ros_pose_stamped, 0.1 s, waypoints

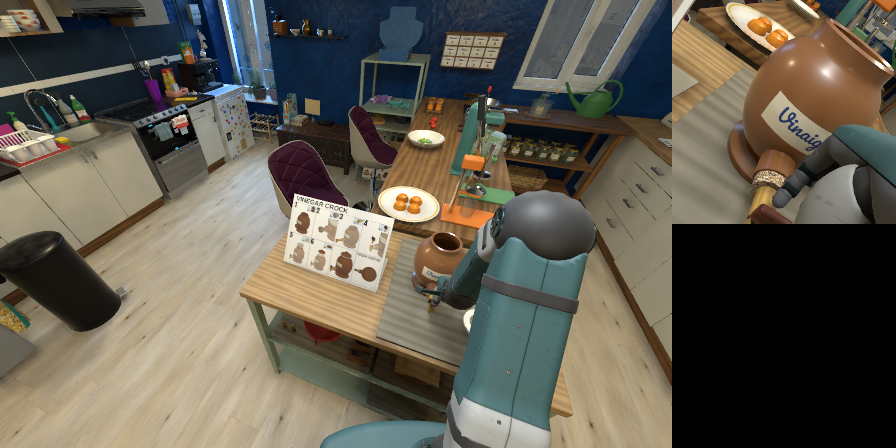R 513 -151 977, 5 10 -99, 87 -49 0, 10, tips 15 29 124, 15 65 126, 7 43 71. Base. Camera 25 173 1724, 76 0 -65, 0 -100 0
pose: {position: {x: 0.5131, y: -0.1512, z: 0.9774}, orientation: {x: -0.862, y: -0.504, z: -0.046, w: 0.029}}
gripper: {position: 0.0099}
thumb: {thumb_x: 0.0154, thumb_y: 0.0288, thumb_z: 0.1243}
index: {index_x: 0.0153, index_y: 0.0647, index_z: 0.1257}
middle: {middle_x: 0.0067, middle_y: 0.0428, middle_z: 0.0707}
base: {forward: 0.0000, left: 0.0000, turn_left: 0.000}

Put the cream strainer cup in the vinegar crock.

pose: {position: {x: 0.5122, y: -0.1542, z: 0.9973}, orientation: {x: -0.860, y: -0.508, z: -0.044, w: 0.028}}
gripper: {position: 0.0199}
thumb: {thumb_x: 0.0155, thumb_y: 0.0179, thumb_z: 0.1243}
index: {index_x: 0.0154, index_y: 0.0757, index_z: 0.1257}
middle: {middle_x: 0.0057, middle_y: 0.0433, middle_z: 0.0739}
